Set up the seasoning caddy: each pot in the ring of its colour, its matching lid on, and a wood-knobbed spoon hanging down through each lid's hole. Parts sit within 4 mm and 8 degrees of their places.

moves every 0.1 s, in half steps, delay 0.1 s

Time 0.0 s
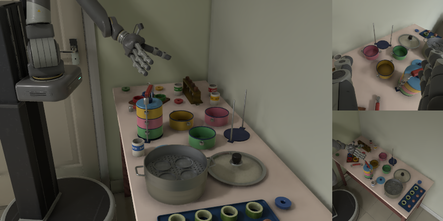C525 R491602600578546458453498412152t500408676i530590678m500590678r470590678e369499626

hold
Ri500503499r500503499
Ri500513494r500513494
Ri500520490r500520490
Ri500528482r500528482
Ri500522485r500522485
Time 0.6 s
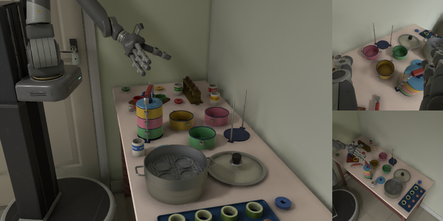C525 R491602600578546458453498412152t500408676i530605671m500590678r470605671e369499626

Ri500515489r500515489
Ri500508494r500508494
hold
hold
Re507496486
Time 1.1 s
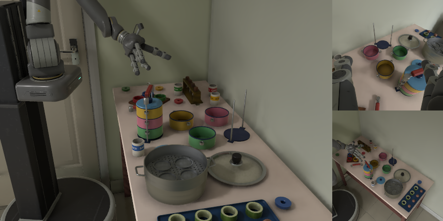C525 R491602600578546458453498412152t500407676i530624657m500590678r470624657e369499626

Re516488466
Re521486454
Re521488451
Re520490452
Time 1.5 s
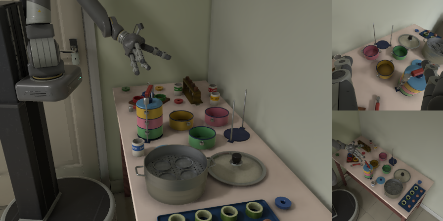C525 R491602600578546458453498412152t500407676i530625657m500590678r470625657e372497620

Re521492456
Re519494463
Re516496469
Re512498474
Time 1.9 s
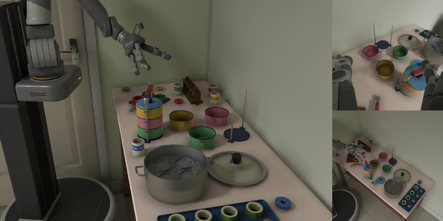C525 R491602600578546458453498412152t500407676i530625657m500590678r470625657e378495609

Rt500501500m500499500
R501500492501498502500t500509500m500491500
R500502479504496507500t500512500m500488500e524496404
R501504470505496509500t500511500m500489500e532502367
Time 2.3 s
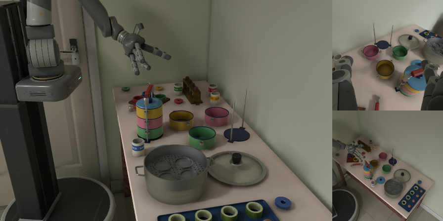C525 R491602600578546458454498411152t500410676i530625657m500587679r470625657e379494604

R500502472505494509500t500509499m500490499
R499500480505494509500t500507499m500489499
R499496480505496509500t500507499m500489499
R500496482505494509500t500506500m500488500
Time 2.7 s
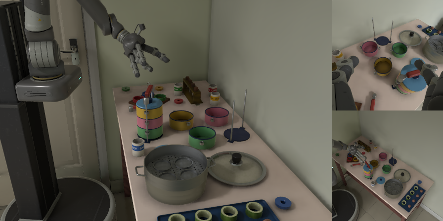C525 R491603594576554463457498410126t500423676i530625657m500572678r470625657e384497575

R502496480505494509500t500507500m500487500
R494498468506494513500t500508500m500487500
R483500454507492518500t500509500m500489500
R477500444508488519500t500509500m500494500
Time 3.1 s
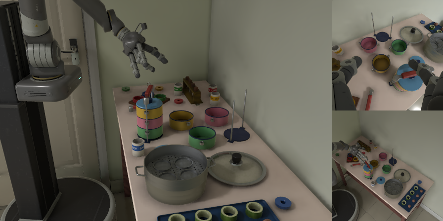C525 R491602589573561469462498408104t500430676i530625657m500557678r470625657e382502556

R465504433510488521500t500509500m500496500
R450512425510488521500t500509500e416586390
R440518419507488520500t500510500e408590405
R438522416507490520500t500501500i500499501m500494500r500499501e408590431
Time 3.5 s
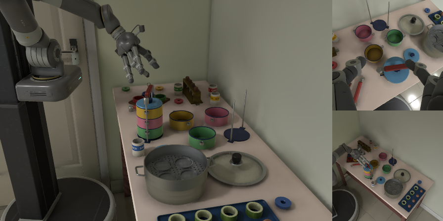C525 R482604575564574480470499404088t500439676i530625657m500551678r470625657e366518530

R442530418505490522500t500511500i500496503m500478498r500496503e414584450
R446538417504490520500t500504500i500499500m500501501r500499500e427578462
R457546414504492520500i500501499m500506501r500501499e443570469
R468554412503492519500m500512501e461564475
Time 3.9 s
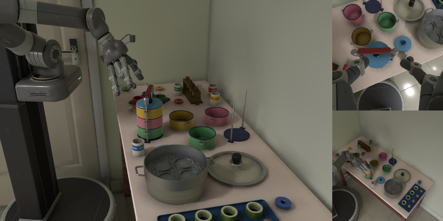C525 R468612554553584489480500402070t500448676i530622659m500541678r470622659e343543515

R483562415501492517500e482558476
R496566417500494516500e501552473
R509574427500494516500
R522582440502494514500
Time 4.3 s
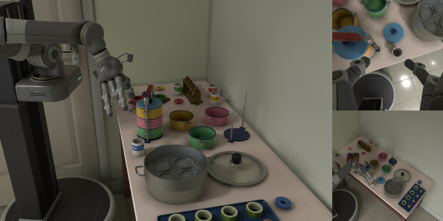C525 R464624538544590494485501401079t500448676i530625657m500550678r470625657e341553511

R532588457500494513500
R538588474499496511500
R531570484498498510500
R517546489497498505500
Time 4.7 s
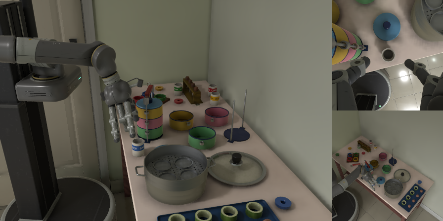C525 R470643527535594498490501400079t500448676i530625657m500550678r470625657e352562504

R506524492
R503508497
hold
R501498502500500500500
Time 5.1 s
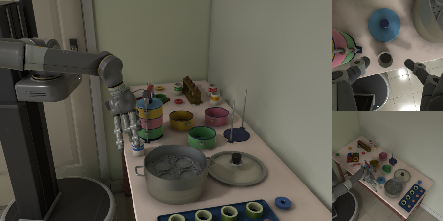C525 R473650526532595497491500400079t500448676i530625657m500550678r470625657e357564503

hold
R500500500t500501500m500499500
R500504503t500509500m500491500
R498510504t500512500m500488500
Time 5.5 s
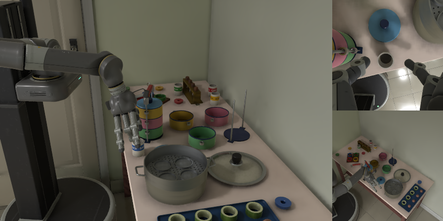C525 R473650526532595497491500400076t500449676i530625657m500548678r470625657e357564503

R499522506t500512500m500488500
R499536506t500512500m500488500
R498542504t500512500m500489500
R498536501t500504499i500499501m500495499r500499501e502528493
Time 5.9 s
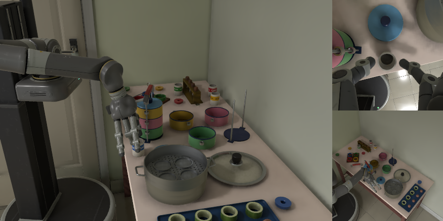C525 R472658527532595497491500400047t500463676i530625657m500533678r470625657e358567501

R498524501t500508498i500495505m500489497r500495505
R500514500t500511497i500493506m500483495r500493506
R500508500t500512497i500493506m500482495r500493506
R500506500i500492506r500492506
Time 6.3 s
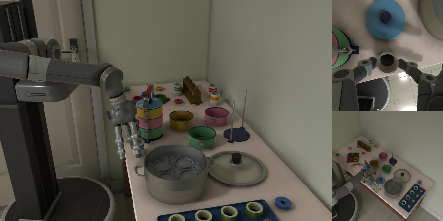C525 R472661527532595497491500400041t500466675i530619662m500531677r470619662e359570501

Ri500492506r500492506
Ri500492506r500492506
Ri500492505r500492505
Ri500492505r500492505
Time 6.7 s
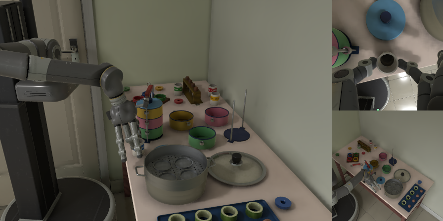C525 R472661527533595497491500400041t500466675i530610669m500530677r470610669e359570501

hold
R498496501i500493504r500493504
R498482501
R489462515500496500500e485478507
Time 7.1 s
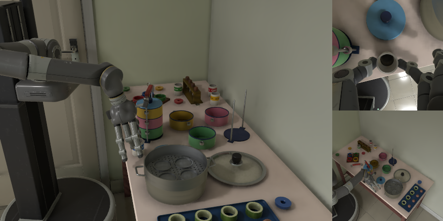C525 R472659527532595497491500400041t500466675i530602673m500530677r470602673e358569501

R471442537500488500500i500497501r500497501e469468513
R460434555500484500500e463460518
R456434566500482500500i500497501r500497501e463458521
R458434572500480500500i500496502r500496502e465460521
